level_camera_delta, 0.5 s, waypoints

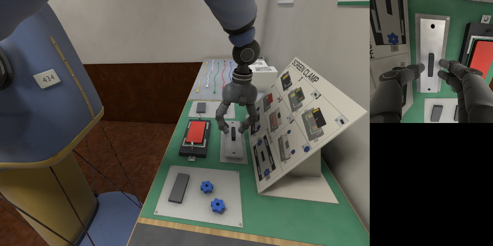R 156 384 565, -5 100 1, -98 -5 19, 31, tips 0 -27 176, 15 27 178, -15 27 178. Camera 445, -3 53 85, 100 6 0

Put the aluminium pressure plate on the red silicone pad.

R500514500500500500496t500504500i500497500m500497500
